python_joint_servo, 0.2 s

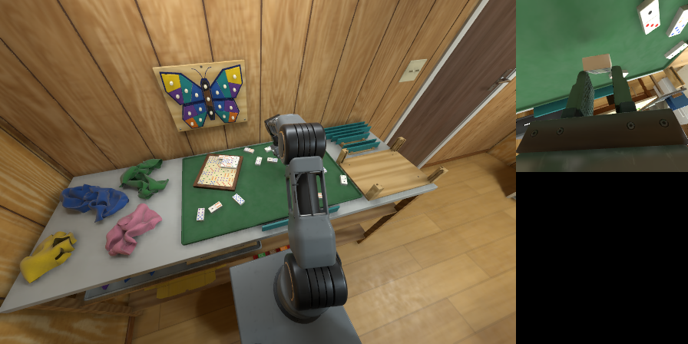R joints 11 45 77 -22 76 -11, 540 -158 113, -33 -30 -89, 19 -95 25, 27. Torso joints 483. Base. Camera 16 144 689, 64 -19 -75, -28 -96 0
arm.servo_j([0.184, 0.778, 1.341, -0.379, 1.330, -0.186])
arm.gripper.move(0.027)
torso.move(0.483)
base.move(0.000, 0.000, 0.000)

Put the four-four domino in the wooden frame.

arm.servo_j([0.138, 0.804, 1.247, -0.179, 1.315, 0.145])
arm.gripper.move(0.017)
